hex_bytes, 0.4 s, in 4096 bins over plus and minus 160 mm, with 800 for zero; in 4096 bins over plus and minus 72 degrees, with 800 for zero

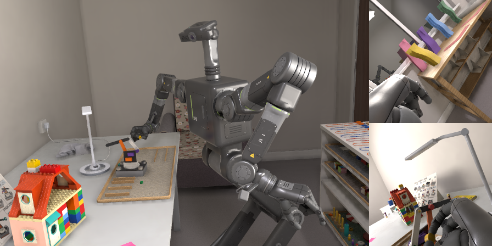R -279 537 1867, 18 32 -93, -89 -34 -29, 4, tips 18 33 106, 19 58 108, 7 45 63, -10 43 56, -22 42 51. L 305 526 885, 44 89 -9, -76 42 49, 35, tips 15 -12 124, 15 -81 125, 7 -44 74, -10 -41 66, -22 -39 60. Base. Camera 696, -2 24 97, 100 7 0

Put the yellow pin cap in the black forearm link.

84498D8736D98C3916FFF800800800800800800800800800800800800800800800800800800800800800A1A800800800800800800800800800800800800800800800800800800
